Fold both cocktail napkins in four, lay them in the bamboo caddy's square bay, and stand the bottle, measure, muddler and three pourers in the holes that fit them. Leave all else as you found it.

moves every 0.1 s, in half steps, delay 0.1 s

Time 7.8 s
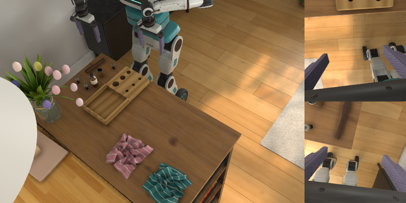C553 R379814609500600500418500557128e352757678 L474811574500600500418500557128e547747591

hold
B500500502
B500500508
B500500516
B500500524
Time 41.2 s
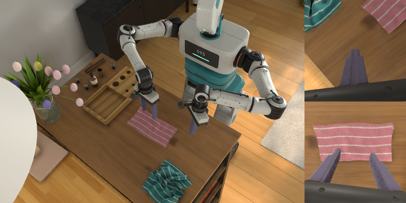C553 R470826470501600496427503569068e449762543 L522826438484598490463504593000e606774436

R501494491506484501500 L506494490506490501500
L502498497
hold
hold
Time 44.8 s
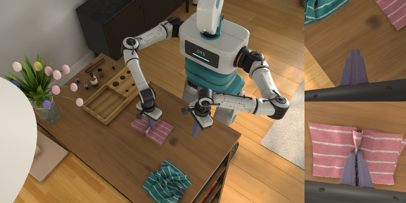C553 R470852467500600499422500563003e449774539 L524825436484598493457500590000e607774436

R497500501
hold
hold
hold
R500478500
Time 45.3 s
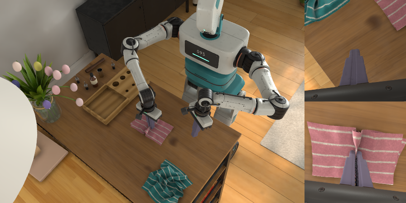C553 R470852467500600500422500563003e449774539 L523825436484598493457500590000e607774436

R500452500
R500424500
R496406502
R479402508499502497500
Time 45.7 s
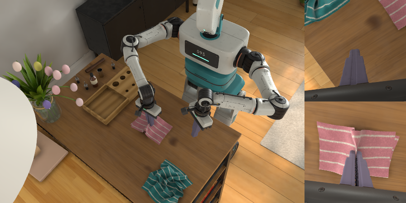C553 R470840468499600500422500563003e449767540 L523825436484598493457500590000e607774436

R460410516498502496500
R435432526498502496500
R418452535496504495500
R409464539495506492500e469492556
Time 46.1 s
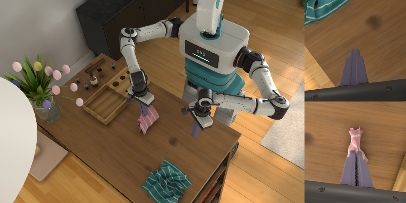C553 R459823472502600498423503564003e445763549 L523825436484598493457500590000e607774436

R407470542495506492500
R408474545494504494500
R408482548494502494500
R410490556494502494500
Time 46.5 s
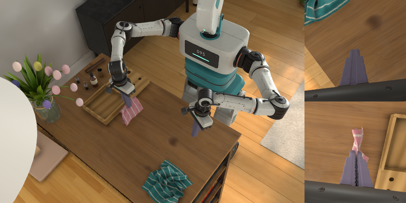C553 R439816481507599493426510566003e439763561 L523825436484598493457500590000e607774436

R416500562495502492500
R422512563493500491500
R430526558492500493500
R441546548494500494500e486522547
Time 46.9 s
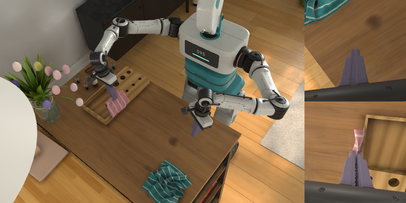C553 R421817494514598488427518566003e433768574 L523825436484598493457500590000e607774436

R454562538496500495500e487528537
R463568531e490530532
R465570528498500499500
R464564529498500499500
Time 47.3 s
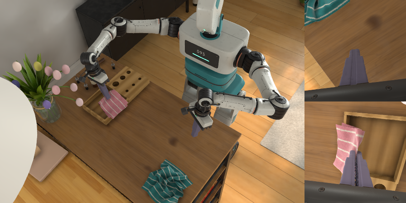C553 R411831502517597485428522566003e431774580 L523825436484598493457500590000e607774436

R462558533498502499500
R459550534
R459544534
R463536531500500500500
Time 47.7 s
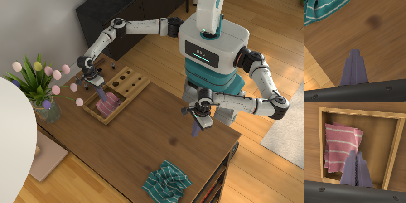C553 R402843509517597484429524566003e430780584 L523825436484598493457500590000e607774436

R467530527
R481518516
hold
hold
